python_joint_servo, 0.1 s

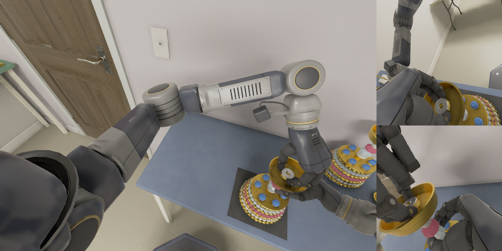R joints 94 68 -114 106 139 -43 -17, 369 -153 145, -24 88 -40, 97 26 0, 22, tips 18 28 124, 24 63 125, 7 67 125, -10 43 56, -22 42 51. L joints -6 82 -68 68 107 -90 -61, 364 -146 226, 0 0 -100, 72 69 0, 24, tips 16 -26 125, 24 -64 125, 6 -66 125, -10 -43 56, -22 -41 51. Torso joints 589. Base. Camera 104 26 627, 60 23 -76, 36 -93 0
right.servo_j([1.643, 1.183, -1.992, 1.851, 2.431, -0.752, -0.293])
right.gripper.move(0.022)
right.move_thumb(0.018, 0.028, 0.124)
right.move_index(0.024, 0.063, 0.125)
right.move_middle(0.007, 0.067, 0.125)
right.move_ring(-0.010, 0.043, 0.056)
right.move_little(-0.022, 0.042, 0.051)
left.servo_j([-0.104, 1.424, -1.179, 1.194, 1.864, -1.574, -1.062])
left.gripper.move(0.024)
left.move_thumb(0.016, -0.026, 0.125)
left.move_index(0.024, -0.064, 0.125)
left.move_middle(0.006, -0.066, 0.125)
left.move_ring(-0.010, -0.043, 0.056)
left.move_little(-0.022, -0.041, 0.051)
torso.move(0.589)
base.move(0.000, 0.000, 0.000)

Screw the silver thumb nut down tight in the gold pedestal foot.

right.servo_j([1.643, 1.174, -2.000, 1.846, 2.422, -0.748, -0.304])
right.gripper.move(0.007)
right.move_thumb(0.009, 0.042, 0.119)
right.move_index(0.024, 0.060, 0.124)
right.move_middle(0.006, 0.058, 0.122)
right.move_ring(-0.011, 0.042, 0.056)
left.servo_j([-0.109, 1.426, -1.179, 1.186, 1.865, -1.576, -1.066])
left.gripper.move(0.009)
left.move_thumb(0.016, -0.031, 0.124)
left.move_index(0.024, -0.062, 0.125)
left.move_middle(0.006, -0.064, 0.125)
left.move_ring(-0.010, -0.042, 0.056)
left.move_little(-0.021, -0.041, 0.051)
